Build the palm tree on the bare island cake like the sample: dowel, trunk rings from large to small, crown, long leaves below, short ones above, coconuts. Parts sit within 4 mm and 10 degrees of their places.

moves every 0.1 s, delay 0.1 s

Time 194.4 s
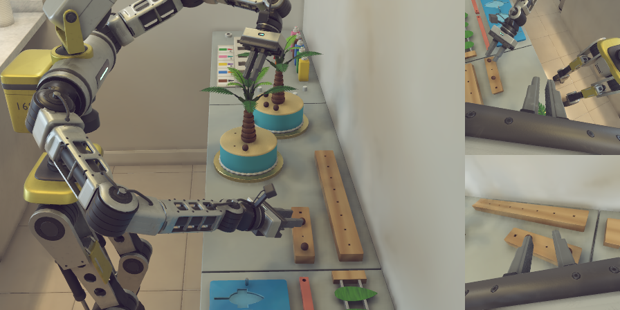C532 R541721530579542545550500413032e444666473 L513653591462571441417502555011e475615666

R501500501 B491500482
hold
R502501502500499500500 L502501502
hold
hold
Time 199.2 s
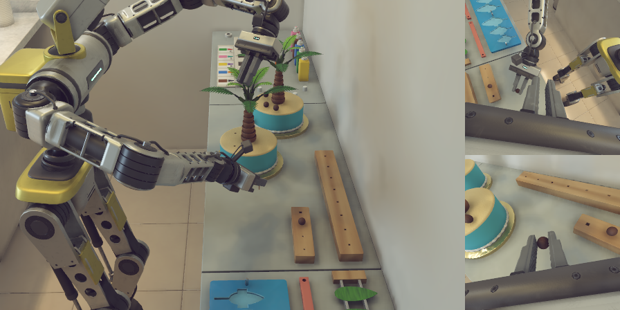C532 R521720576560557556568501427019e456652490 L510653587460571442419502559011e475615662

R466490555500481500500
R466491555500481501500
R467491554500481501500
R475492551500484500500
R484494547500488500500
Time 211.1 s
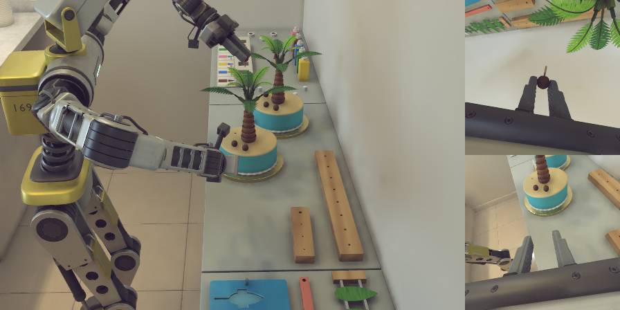C532 R496700561514557581599501483032e448629473 L515647614570557458552500586019e434604695

hold
hold
L488500499500501500500
L474500499500502500500
L460499506500504500500
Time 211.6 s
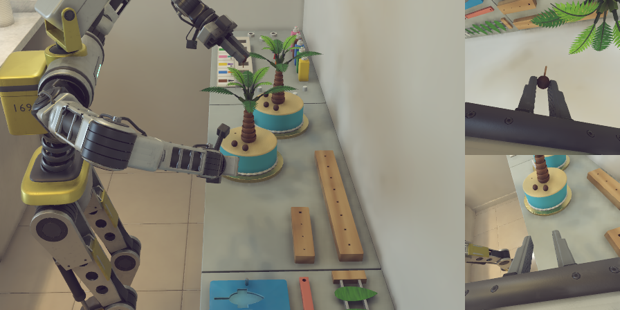C532 R496700561514557581598501483032e447629473 L509647613570557456553500585019e432604697

L454500517500505500500
L459500535500506500500
L469503550500506500500
L476509555500506501500
L480518554500507501500
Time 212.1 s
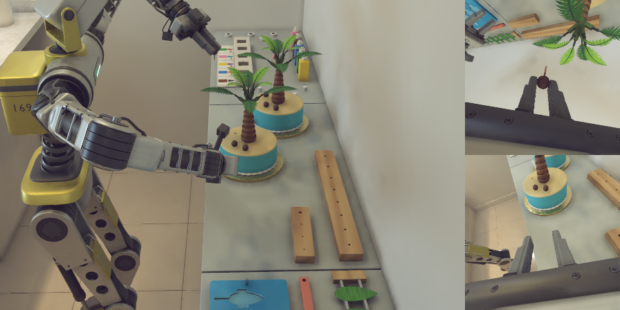C532 R496700561514557581598500483032e447629473 L492648630566557450560500580019e413619712

L488534545500507501500
L497548534500507500500
L505558522501507500500
L508561513501506500500
L510562509500505501500
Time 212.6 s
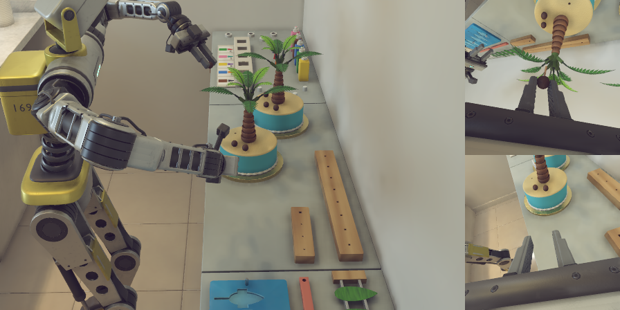C532 R496700561514557581598500483032e447629473 L489670649559557442570500571019e396645718

L510562509500505501500
Re501500500 L511562509501505500500e521498500
L511560508501505499500
L514562504500506500500
L517555498500505500500
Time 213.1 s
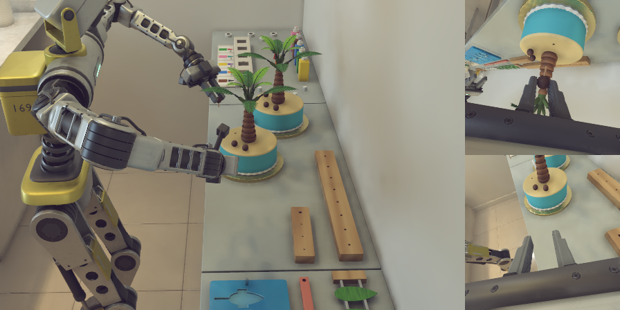C532 R496700561514557581598500483032e447629473 L496706653552557436577501563019e409645718

L520531486
L520513477
L518503477
L515501481
L509500490
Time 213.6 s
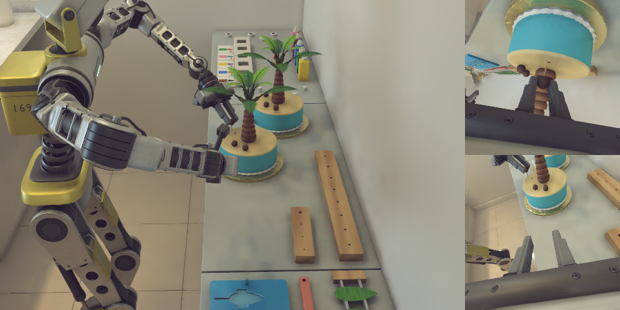C532 R496700561514557581598500483032e447629473 L506714643551557435579500562019e425647713

hold
L499500500
hold
L500500500
L501503501
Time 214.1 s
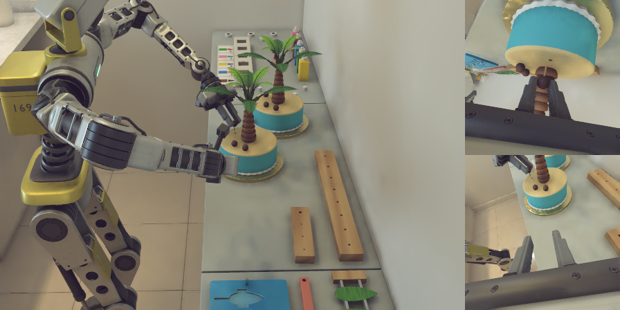C532 R496700561514557581598500483032e447629473 L506714642551557435579500562019e426647713

L502506503501500500500
L502507502
L501506501
L500506500
L500506500
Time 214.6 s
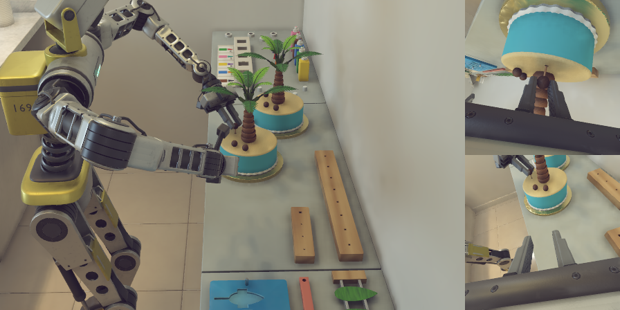C532 R496700561514557581598500483032e447629473 L507718643551557436579500562019e427649712

L500506500
L500506500
L500506500
L500506500
hold
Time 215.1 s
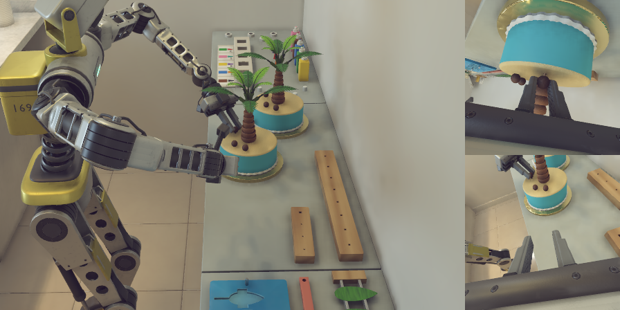C532 R496700561514557581598500483032e447629473 L507721643551557436579500562019e427651712

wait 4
L499500499
hold
hold
L500500499500501500513
hold
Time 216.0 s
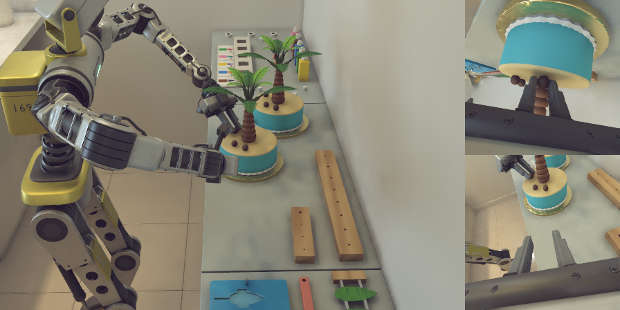C532 R496700561514557581598500483032e447629473 L507721643551557436579499562030e427652712

L500500500
hold
L496496505
L490490512
L482485522
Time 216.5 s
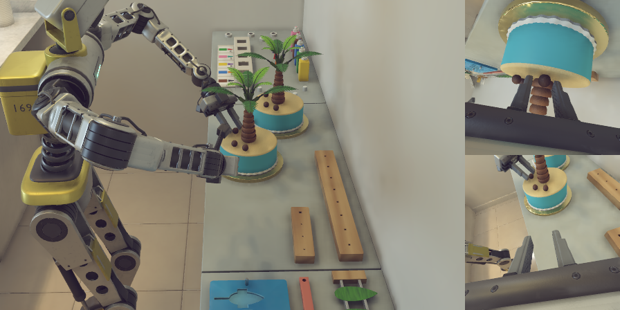C532 R496700561514557581598501483032e447629473 L505719645550557436579499561032e424651713

L475481531
L470479537
L466477539
L469480534
L477486525
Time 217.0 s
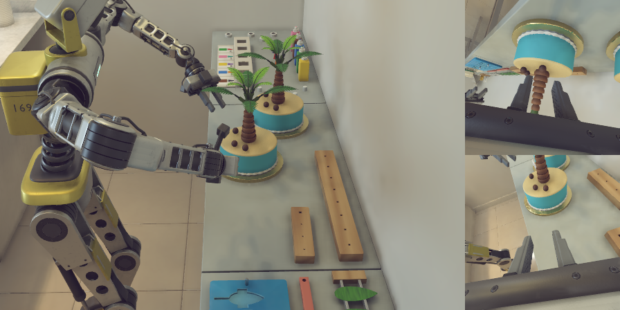C532 R496700561514557581599500483032e447629473 L491709662551557436579499562032e404647718

L488492515
L495497506
hold
hold
hold
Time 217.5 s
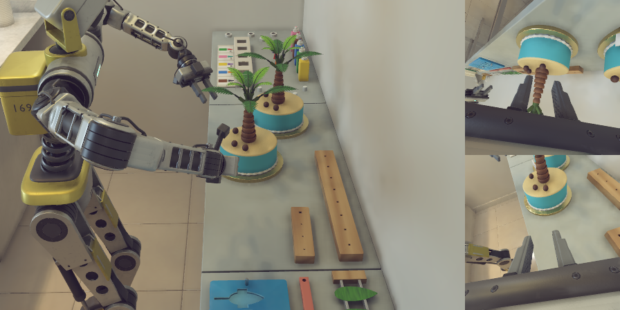C532 R496700561514557581598500483032e447629473 L486706668550557436579499561032e394646718

hold
hold
hold
hold
hold
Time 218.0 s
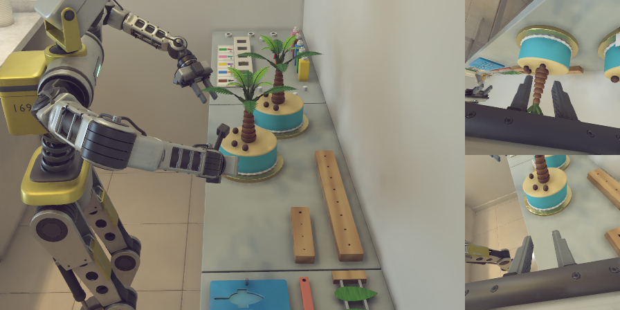C532 R496700561514557581598500483032e447629473 L486706668550557436579499561032e394646718

done
